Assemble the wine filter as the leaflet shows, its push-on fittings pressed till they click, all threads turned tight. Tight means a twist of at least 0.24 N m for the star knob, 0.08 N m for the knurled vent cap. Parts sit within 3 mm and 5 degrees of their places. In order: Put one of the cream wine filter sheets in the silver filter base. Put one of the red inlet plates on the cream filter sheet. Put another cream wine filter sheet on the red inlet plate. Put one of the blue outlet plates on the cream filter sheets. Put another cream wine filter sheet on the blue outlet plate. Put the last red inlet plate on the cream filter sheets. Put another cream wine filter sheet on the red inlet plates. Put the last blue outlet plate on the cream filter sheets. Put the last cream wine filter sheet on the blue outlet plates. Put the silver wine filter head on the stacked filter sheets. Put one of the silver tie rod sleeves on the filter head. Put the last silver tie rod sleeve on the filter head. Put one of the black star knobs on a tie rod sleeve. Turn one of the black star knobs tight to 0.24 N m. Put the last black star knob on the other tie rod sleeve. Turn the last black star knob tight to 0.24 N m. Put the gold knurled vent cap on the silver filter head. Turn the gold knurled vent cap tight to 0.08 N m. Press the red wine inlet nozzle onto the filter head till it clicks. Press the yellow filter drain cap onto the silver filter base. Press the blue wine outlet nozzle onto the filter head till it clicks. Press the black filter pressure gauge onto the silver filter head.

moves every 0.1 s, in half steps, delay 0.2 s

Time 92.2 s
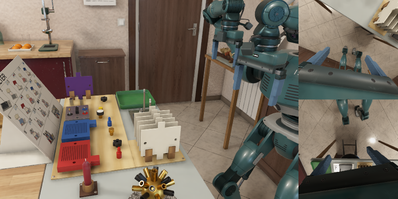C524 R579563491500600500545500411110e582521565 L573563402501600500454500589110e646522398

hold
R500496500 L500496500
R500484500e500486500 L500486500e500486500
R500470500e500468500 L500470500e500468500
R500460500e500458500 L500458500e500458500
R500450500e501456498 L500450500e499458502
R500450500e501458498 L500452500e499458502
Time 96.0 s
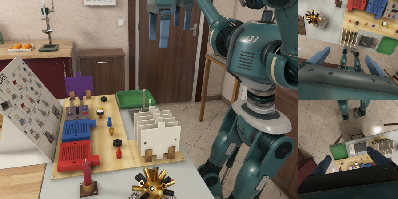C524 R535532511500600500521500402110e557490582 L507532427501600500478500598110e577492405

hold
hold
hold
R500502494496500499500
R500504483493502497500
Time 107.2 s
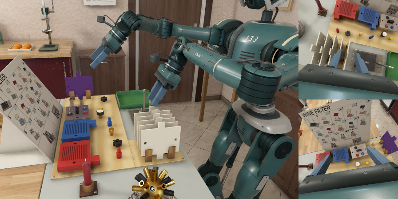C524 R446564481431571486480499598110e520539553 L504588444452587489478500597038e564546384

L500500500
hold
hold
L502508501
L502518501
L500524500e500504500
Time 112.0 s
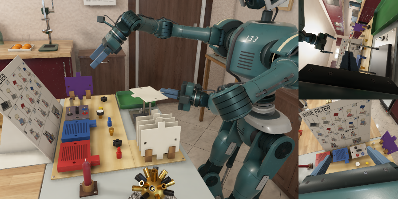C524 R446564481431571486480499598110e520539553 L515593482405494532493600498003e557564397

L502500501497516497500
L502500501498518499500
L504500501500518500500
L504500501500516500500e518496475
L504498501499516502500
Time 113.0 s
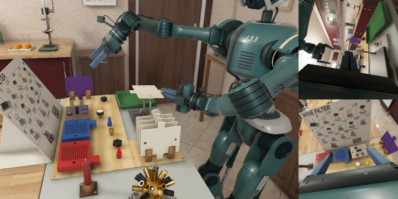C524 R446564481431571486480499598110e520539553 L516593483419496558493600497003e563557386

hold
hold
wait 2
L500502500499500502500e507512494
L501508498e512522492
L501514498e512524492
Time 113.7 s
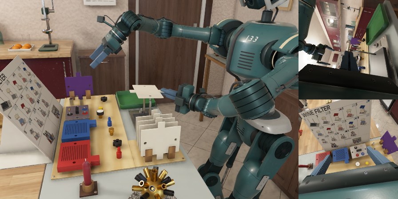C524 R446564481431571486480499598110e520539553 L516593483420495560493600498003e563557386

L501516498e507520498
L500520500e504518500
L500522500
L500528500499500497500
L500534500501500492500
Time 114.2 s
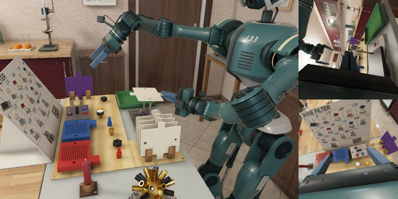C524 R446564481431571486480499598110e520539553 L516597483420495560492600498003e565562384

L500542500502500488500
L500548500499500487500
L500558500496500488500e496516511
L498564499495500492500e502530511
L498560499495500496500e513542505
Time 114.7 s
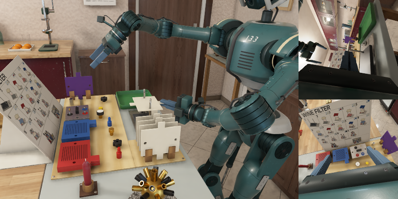C524 R446564481431571486480499598110e520539553 L517607483420501560500600498003e566567386

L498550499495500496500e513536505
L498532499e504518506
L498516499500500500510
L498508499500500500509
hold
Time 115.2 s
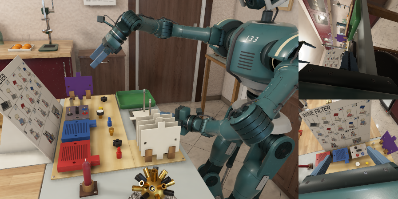C524 R446564481431571486480499598110e520539553 L516621483420508560505600494003e568575388

hold
hold
hold
L511498493
L521494484
L524482481501500498500
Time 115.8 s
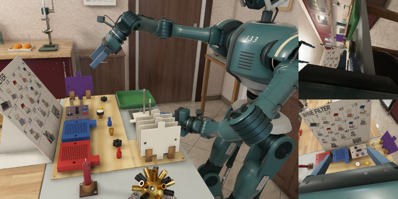C524 R446564481431571486480499598110e520539553 L516622483420508560505600494012e568576388

L522462483502498494500
L512434490508496484500e506452472
L503410497515494472500e497430475
L500396500520490458500e494412476
L501396498523486451500e494402483
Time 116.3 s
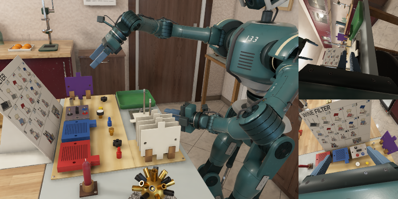C524 R446564481431571486480499598110e520539553 L521613478420511559511599497012e571570381

L492414486524482447500
L476440472525478445532
L455470451524474447500
L436494431524470449500
L421506414523468451500e525442490
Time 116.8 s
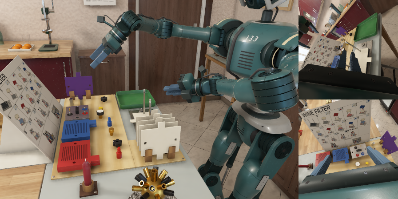C524 R446564481431571486480499598110e520539553 L519589475422536552552582522017e571545376

L413512407522466453500e518436498
L412510405521462457500e503438514
L415510408518460458500
L416508410517458461500e483456528
L418506411515456465500e478500517
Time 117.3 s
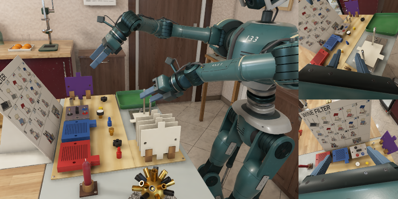C524 R446564481431571486480499598110e520539553 L497589452430560538569545556044e577528375

L419508409515454465500e471526515
L418512407515452465500e460528526
L419512409513450466500e450524541
L423510415511448470500e443524553
L439522430508446473500
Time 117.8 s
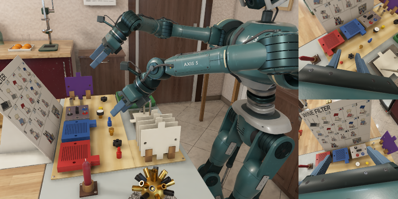C524 R446564481431571486480499598110e520539553 L473592427441578521548513587044e569527382

L456542447505444476500
L475562465503442480500
L490578481501444481500
L499576491499458487500
L501562496498474493500
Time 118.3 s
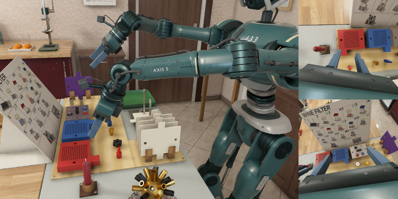C524 R446564481431571486480499598110e520539553 L458603409459591499495499600044e552539402

L501540496499486497500
L502520501
L500506500
hold
hold
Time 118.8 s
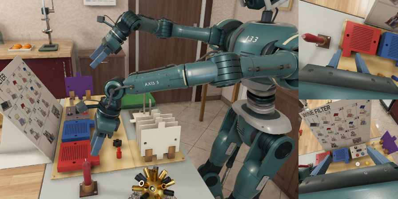C524 R446564481431571486480499598110e520539553 L458615409465593492478500597044e550544406

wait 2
L501508498
Re500498500 L503518497e500502500
L504526495
L501528496
L501528498
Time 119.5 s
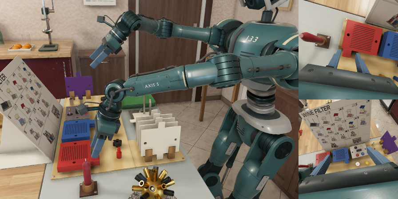C524 R446564481431571486480499598110e520539553 L459617408465593491478501598044e550545406

L500522500
L500512500
hold
hold
L500500500500500500460
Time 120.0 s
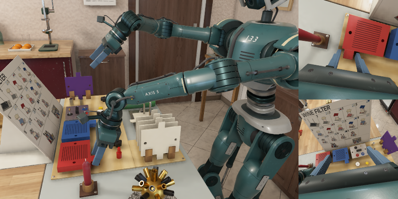C524 R446564481431571486480499598110e520539553 L459623408465593491478501598044e550549407

L500500500500500500460
L500500500500500500460
hold
hold
hold
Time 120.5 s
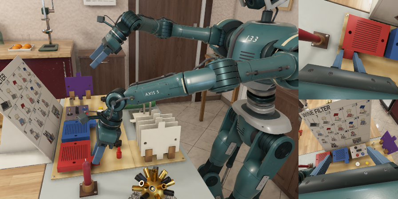C524 R446564481431571486480499598110e520539553 L459623408465593491478501598030e550549407

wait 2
L500482500
L500462500
L501430503499500502500
L506410507e510434485
L519412518499500502500e516426480
L536432535e523436472
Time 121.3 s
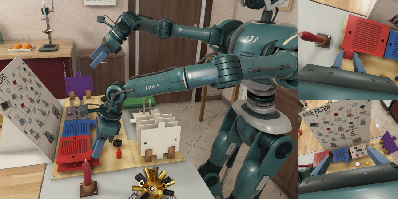C524 R446564481431571486480499598110e520539553 L459612408464593491478501598029e551539404

L556456555497500501500e528450466
L572470576e530448473
L582474589e527444487
L587474591500500500500e524442498
L589474592497500501500
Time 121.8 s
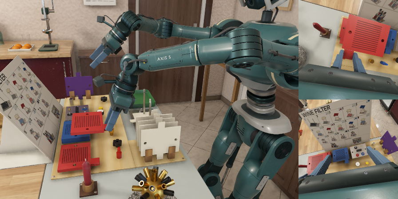C524 R446564481431571486480499598110e520539553 L471598420463592490478502598029e557526397

L589476594
L588476595
L587476593500500500500e506454534
L587474593499500502500e504452544
L586476590e502458550
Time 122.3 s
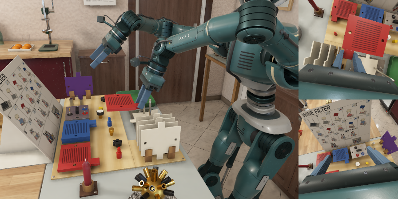C524 R446564481431571486480499598110e520539553 L495591446462592489478503597029e563512400

L575482580498500499500
L558490563498500499500
L536508541
L519526522
L507532509
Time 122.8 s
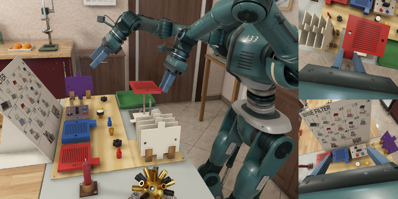C524 R446564481431571486480499598110e520539553 L517585468461591487478504597029e563501412

L501524503499502502500
L500512500
L500504500
hold
hold
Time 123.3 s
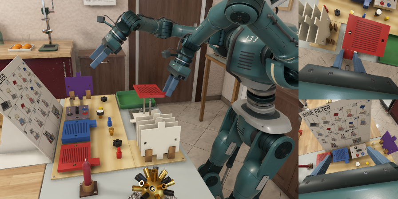C524 R446564481431571486480499598110e520539553 L519591471460591487478504598029e561503416

hold
L497500501502498501500
L495504502
L495510502501498503500
L497516501
L500520500e495504509
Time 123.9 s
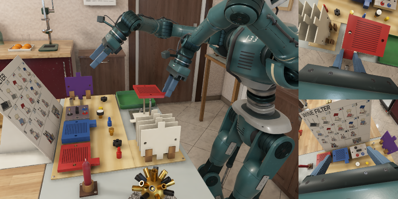C524 R446564481431571486480499598110e520539553 L519592471460591488477503597029e560504416

L501522498e494506511
L499524502501500498500e492510505
L499530502503500497500
L499540497506500496500
L499556497506500489500
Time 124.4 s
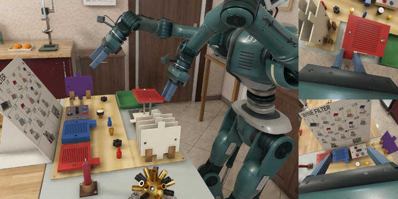C524 R446564481431571486480499598110e520539553 L518598471460591489477502597029e558506417

L499568497504500489500
L501584498e473546513
L503602497
L503606497
L506588496
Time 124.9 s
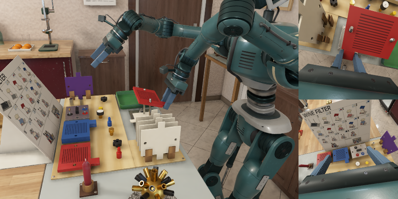C524 R447563481430570486480499598110e520539553 L518606471461591491476499597030e555512418

L505560493494498493510
L507550494
hold
hold
hold
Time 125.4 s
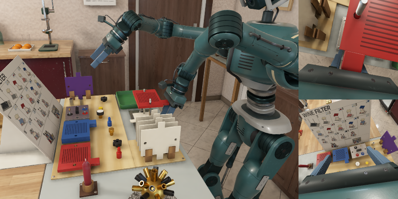C524 R446564481431571486480499598110e520539553 L519622471463593493477498597040e550522419

hold
hold
hold
hold
L506488500
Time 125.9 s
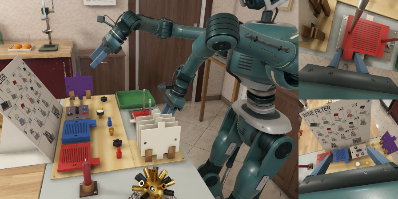C524 R446564481431571486480499598110e520539553 L518623471464593492477499597040e550522420

L510474502
L512458502e514466497
L514442503e519456494
L509422499499500502500e528450483
L499414491499500504500e535448477
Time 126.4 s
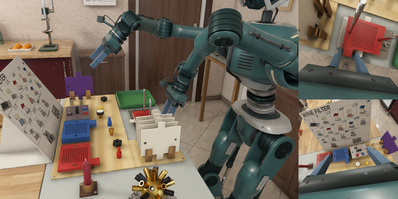C524 R446564481431571486480499598110e520539553 L520617471463593492477499597040e552518419

L487422472498500506500e538454467
L478436451497500507478
L467450423497500507500
L458460403497500507500
L455464398497502507500e549496427
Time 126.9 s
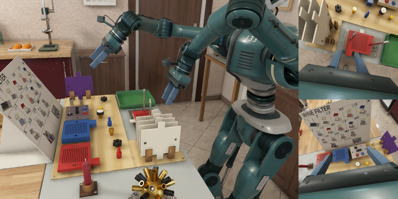C524 R446564481431571486480499598110e520539553 L518596465459591491477499597038e561505411

L460466403497500507500
L469474428498500506500e533514448
L480488452497500503500e518524458
L488506476499500504500e503522480
L495516492
